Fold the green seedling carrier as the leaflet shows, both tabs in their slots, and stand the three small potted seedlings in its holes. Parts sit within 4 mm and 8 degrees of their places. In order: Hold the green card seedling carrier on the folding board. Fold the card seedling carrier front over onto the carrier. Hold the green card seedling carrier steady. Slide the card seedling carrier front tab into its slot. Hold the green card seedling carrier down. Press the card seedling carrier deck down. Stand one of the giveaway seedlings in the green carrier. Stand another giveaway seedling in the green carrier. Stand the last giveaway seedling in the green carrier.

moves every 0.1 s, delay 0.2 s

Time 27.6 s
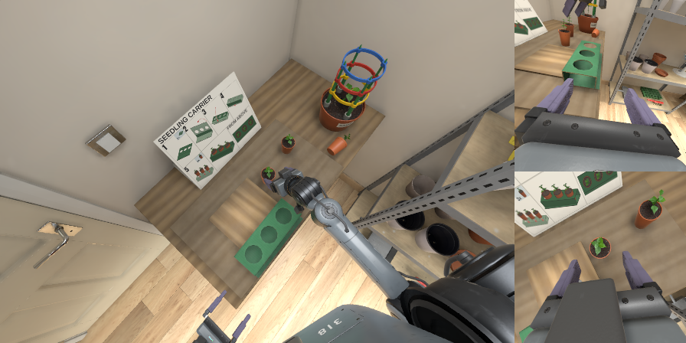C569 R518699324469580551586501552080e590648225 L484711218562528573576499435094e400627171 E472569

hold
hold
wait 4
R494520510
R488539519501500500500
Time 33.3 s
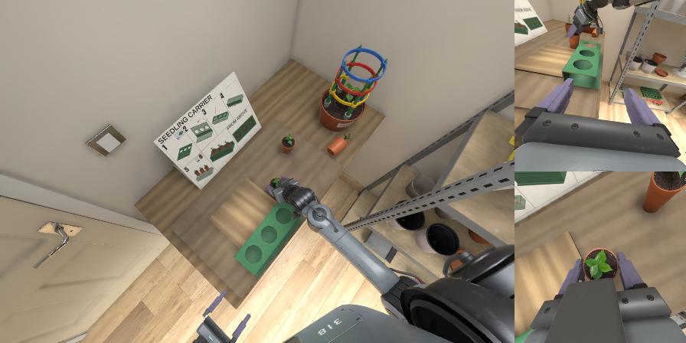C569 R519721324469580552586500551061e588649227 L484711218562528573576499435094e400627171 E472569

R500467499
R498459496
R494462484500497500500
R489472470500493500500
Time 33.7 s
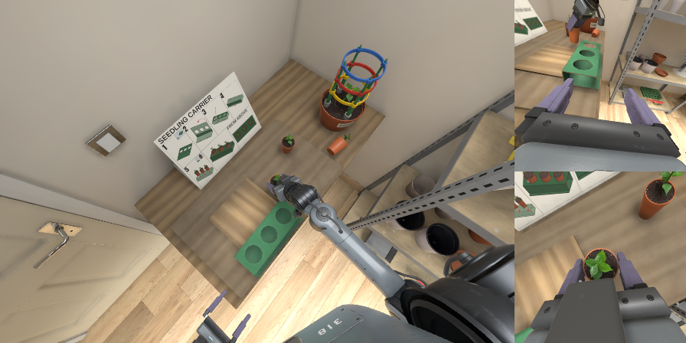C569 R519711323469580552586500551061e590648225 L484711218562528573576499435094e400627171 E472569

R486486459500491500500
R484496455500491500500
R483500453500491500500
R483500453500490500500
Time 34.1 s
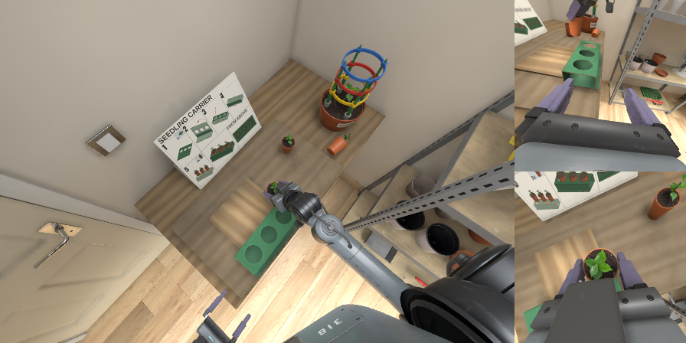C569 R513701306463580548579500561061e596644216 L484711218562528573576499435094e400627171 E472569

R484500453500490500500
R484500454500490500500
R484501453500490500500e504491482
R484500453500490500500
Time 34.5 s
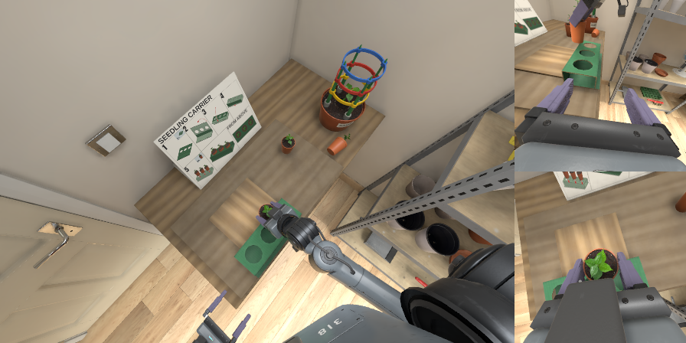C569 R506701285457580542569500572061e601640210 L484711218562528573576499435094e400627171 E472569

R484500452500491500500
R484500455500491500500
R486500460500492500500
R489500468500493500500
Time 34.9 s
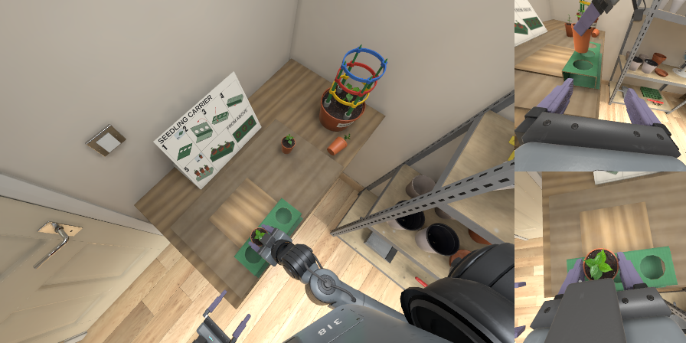C569 R499701267452580536559500580061e601637204 L484711218562528573576499435094e400627171 E472569

R494500482
R498500495
hold
R500500500
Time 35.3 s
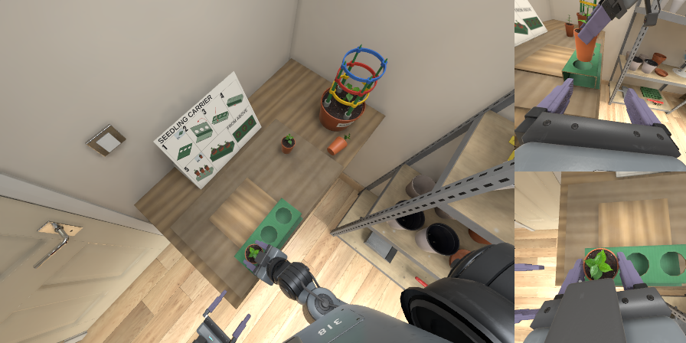C569 R496701256449580532553499585061e601635200 L484711218562528573576499435094e400627171 E472569

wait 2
R499517500
R498533500
R498535501
R500530500
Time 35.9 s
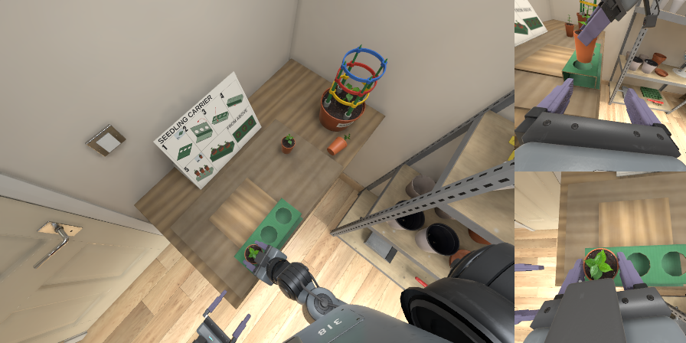C569 R495706256449580532553499585061e600637201 L484711218562528573576499435094e400627171 E472569

R501521500
R500512500
R500506500
R500504500500500500516
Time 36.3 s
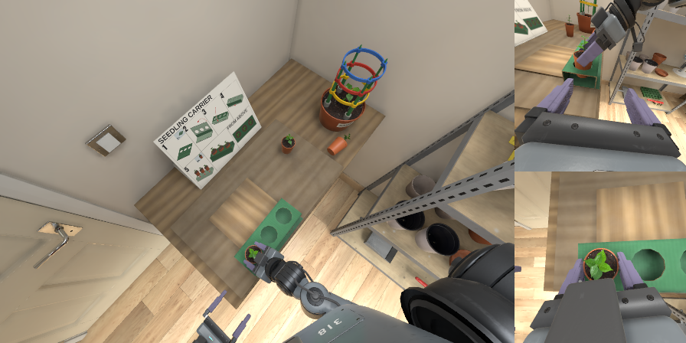C569 R495717256449580532553500585061e598639204 L484711218562528573576499435094e400627171 E472569

hold
hold
hold
hold
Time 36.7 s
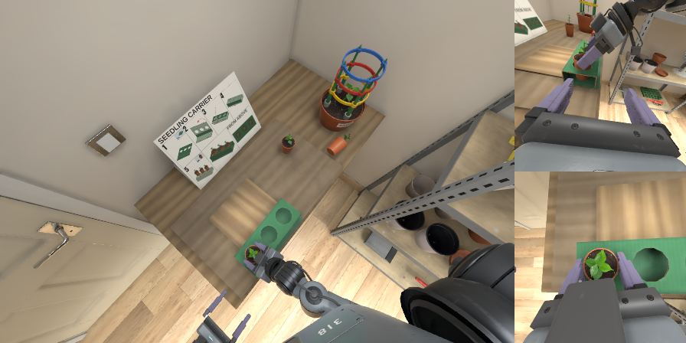C569 R495719256449580532553500585061e598639204 L484711218562528573576499435094e400627171 E472569

hold
hold
hold
R507483495
R515467491
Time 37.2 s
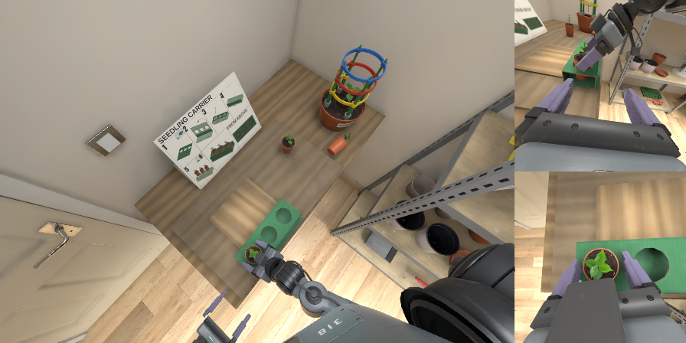C569 R495719256449580532553500585077e598639204 L484711218562528573576499435094e400627171 E472569

R519462492
R518463500500502500500
R518470518500505500500
R519479536500508500500
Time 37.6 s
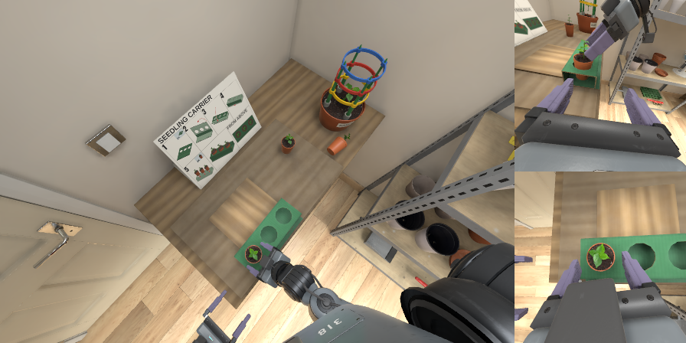C569 R501705253449580532553500585077e607632200 L484711218562528573576499435094e400627171 E472569

R517486548500510501500
R516490551500510501503
R515492551500510500500
R515493552500510500500
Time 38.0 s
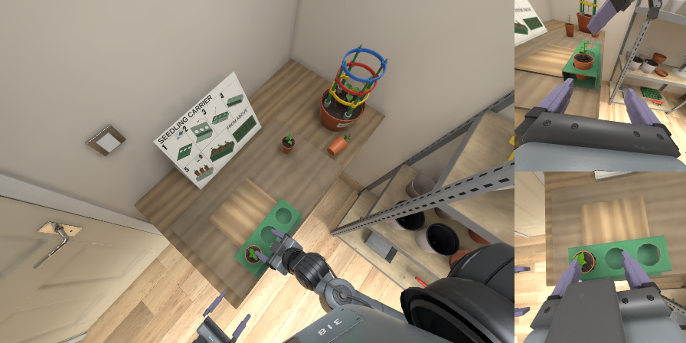C569 R509697269453580538563500577077e610633205 L484711218562528573576499435094e400627171 E472569

R516494551500510500500
R517495551501510500500
R516497551501511500500e488512516
R515499551500511500500e484513517
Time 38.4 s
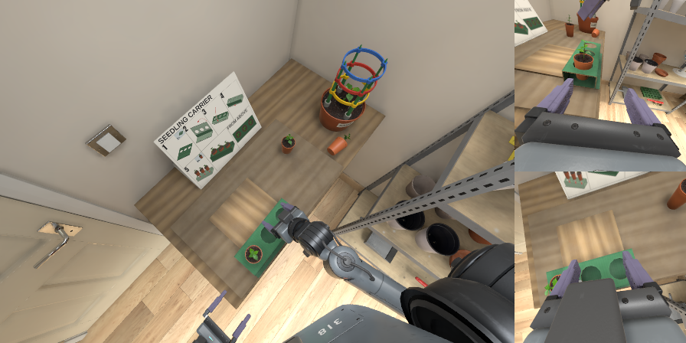C569 R516694292459580545574500567080e608638213 L484711218562528573576499435094e400627171 E472569

R515500551500510500500e484514520
R516501552500510500500
R516503551500510500500
R516505550500510500500
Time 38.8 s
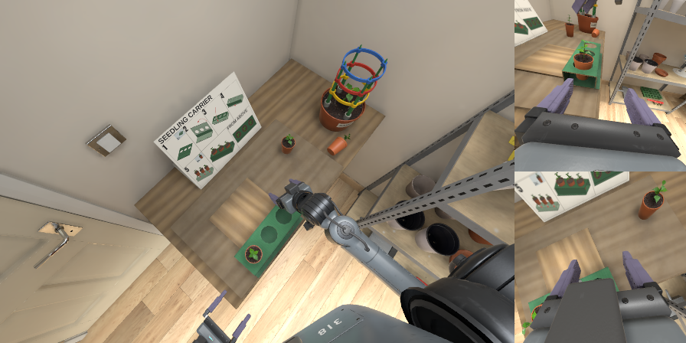C569 R523694315467579551584500554080e601644222 L484711218562528573576499435094e400627171 E472569

R516507550500510500500
R516507550500510500500
R516507550500510500500
R516507548500510500500
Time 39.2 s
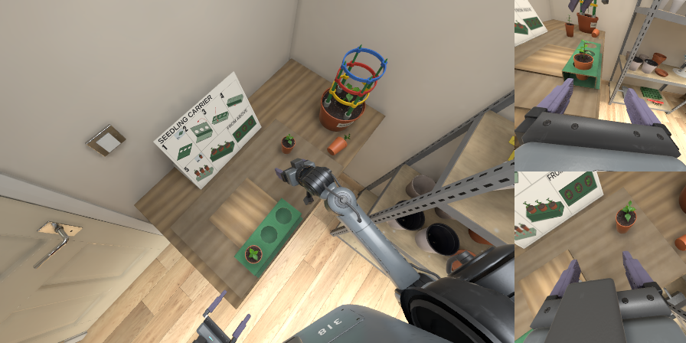C569 R530696338475580555591500541080e593648234 L484711218562528573576499435094e400627171 E472569

R513506542500509500500
R511505533500507500500
R506503519501504500500
R502501506
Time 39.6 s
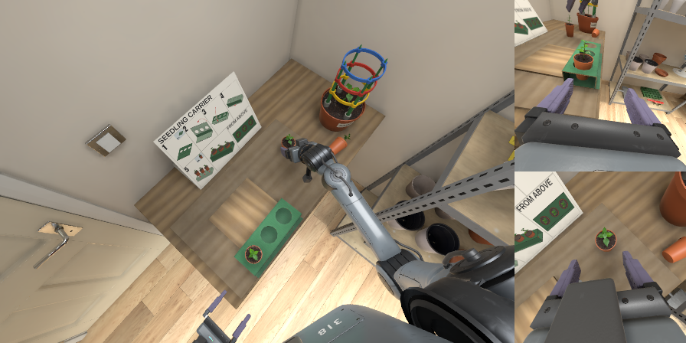C569 R536699356482580558596501529080e587650244 L484711218562528573576499435094e400627171 E472569

hold
hold
hold
R497519510
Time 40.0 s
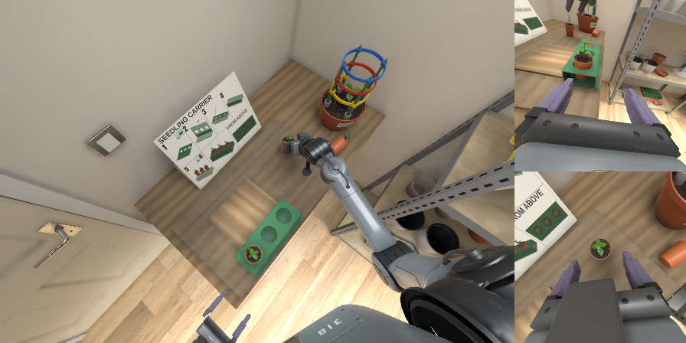C569 R537700361484579559597500525080e586650247 L484711218562528573576499435094e400627171 E472569

R494538521
R493544525
R494541523500501500500
R496529516
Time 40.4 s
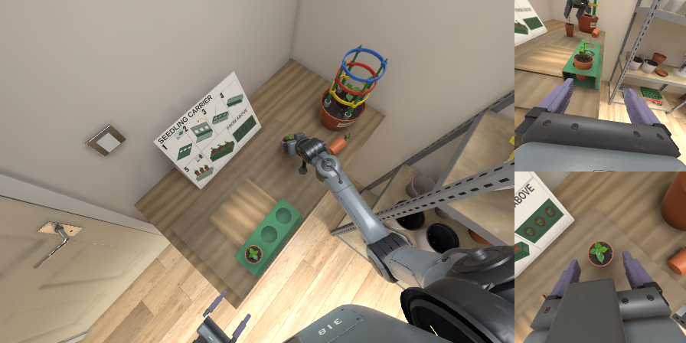C569 R535713368484579559597500525080e582649256 L484711218562528573576499435094e400627171 E472569

R497514509
R499506503
hold
hold
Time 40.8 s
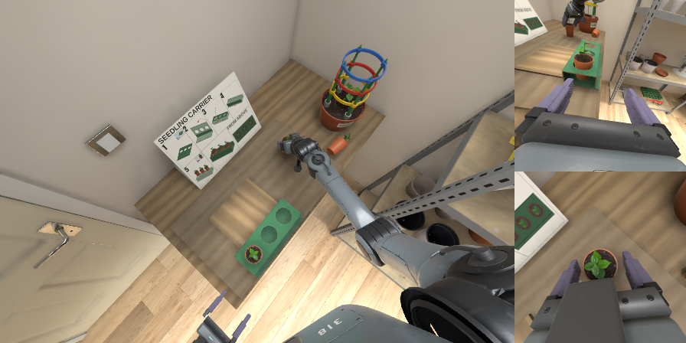C569 R534721373485579559597501524080e577649262 L484711218562528573576499435094e400627171 E472569

R500500500500500500478
R500500500
hold
hold
hold
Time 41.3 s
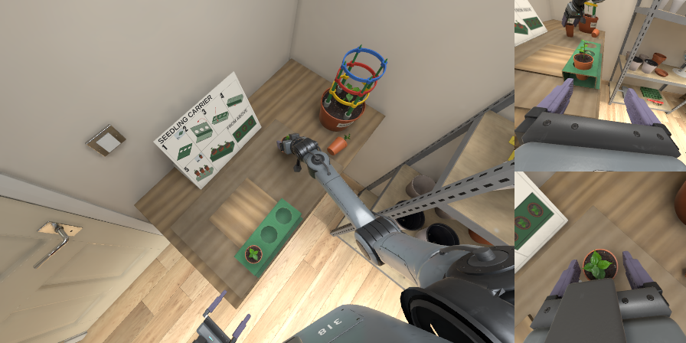C569 R534721373485579559597501524074e577649262 L484711218562528573576499435094e400627171 E472569

hold
hold
R500500500500500500496
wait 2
R500491500
R500480500
R500466499
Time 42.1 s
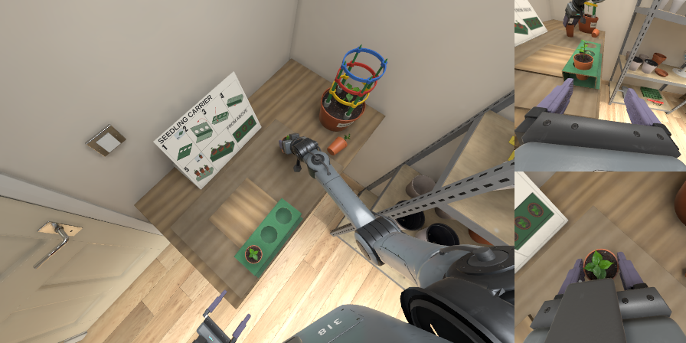C569 R534721373485579559597500524061e577649262 L484711218562528573576499435094e400627171 E472569

R499456495500499500500
R495461480500495500500
R491474464500491500500
R488489452500489500500
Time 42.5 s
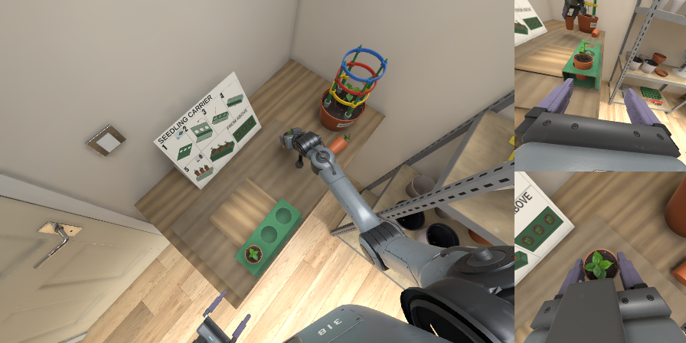C569 R533705371484579559597500526061e582649256 L484711218562528573576499435094e400627171 E472569

R487497449500489500500
R487500448500489500500
R486500448500488500500
R487501448500488500500
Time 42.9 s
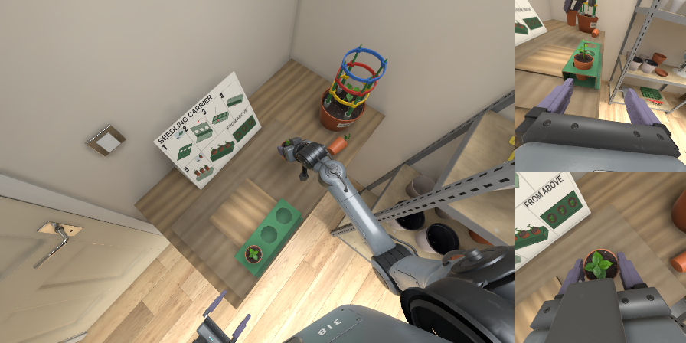C569 R529700353476579556592500539061e587650244 L484711218562528573576499435094e400627171 E472569

R487501449500488500500
R487501448500488500500e521489474
R487500448500489500500
R488500448500489500500
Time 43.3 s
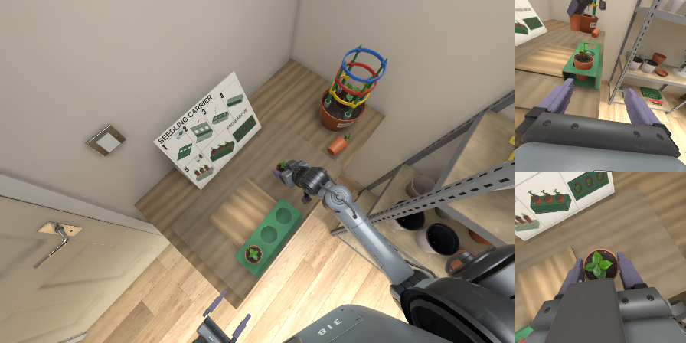C569 R523700329467579551584500555061e595647229 L484711218562528573576499435094e400627171 E472569

R487500448500488501500
R487500448500488500500
R487500448500488500500
R487500448500488500500
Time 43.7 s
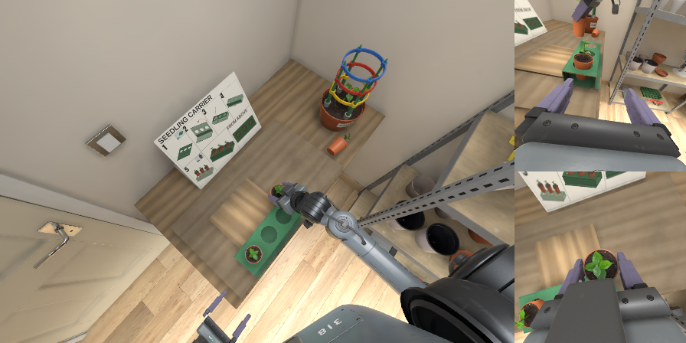C569 R518700306458579544573500569061e603642218 L484711218562528573576499435094e400627171 E472569

R488500449500489500500
R490500455499491500500
R492500464499492500500
R495500481500495500500
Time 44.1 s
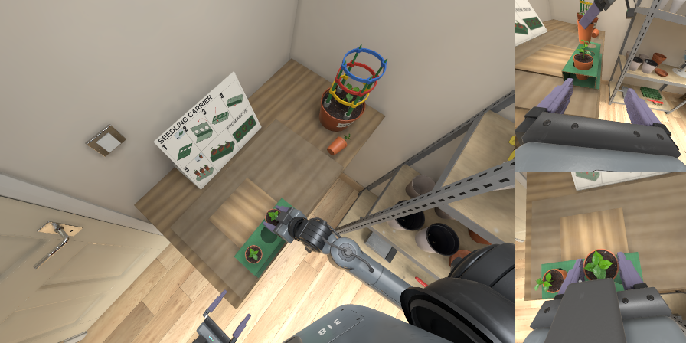C569 R512700281450579535558500582061e610635208 L484711218562528573576499435094e400627171 E472569

R498500494
hold
hold
hold
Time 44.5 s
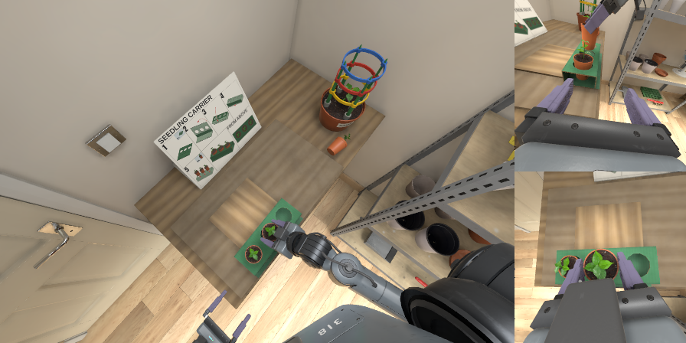C569 R510700273448579532553500585061e611633206 L484711218562528573576499435094e400627171 E472569

R500518501
R499534501
R499535500
R500529500
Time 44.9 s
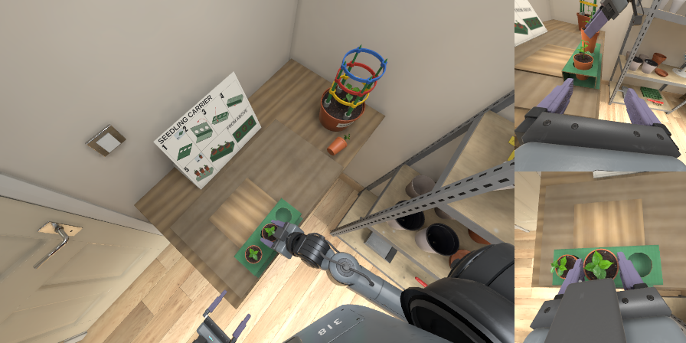C569 R510708274448579532553500585061e609635208 L484711218562528573576499435094e400627171 E472569

R501521500
R500513500
R500507500
R500504500500500500516
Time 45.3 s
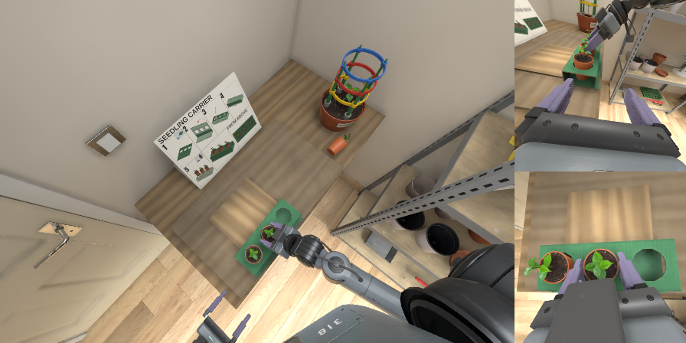C569 R510718274448579532553500585061e606637209 L484711218562528573576499435094e400627171 E472569

hold
hold
hold
hold
hold
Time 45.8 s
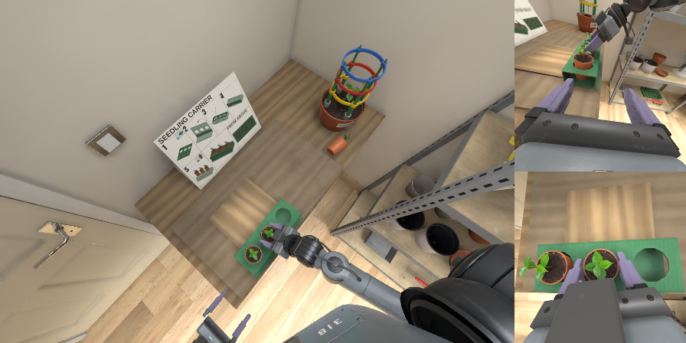C569 R510719273448579532553500585065e606637209 L484711218562528573576499435094e400627171 E472569

hold
hold
R508483495
R516466491
R522462492499502500500
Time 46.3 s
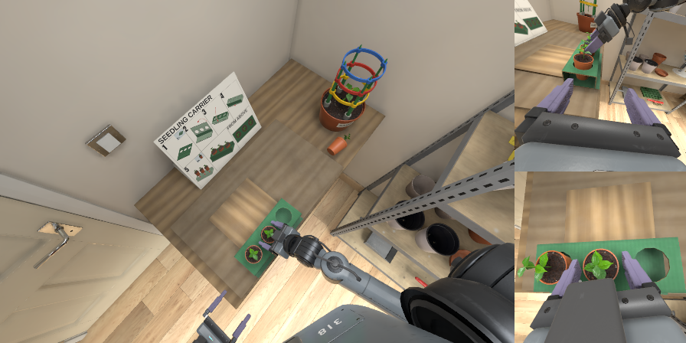C569 R510718273448579532553500585077e608636209 L484711218562528573576499435094e400627171 E472569

R522465499499504501500
R526476514498510502500
R530489528496515502500
R530498536495517502500e505499505
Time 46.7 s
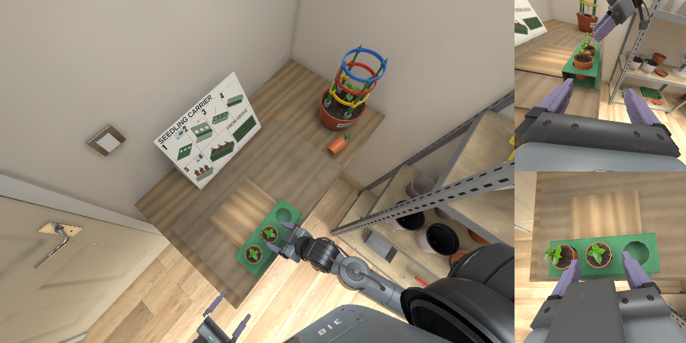C569 R518703271449579533556501583077e616629205 L484711218562528573576499435094e400627171 E472569

R529502538495518503500e501503506
R529504538495518503500e500505508
R529504537495518503500
R529503537495518503500
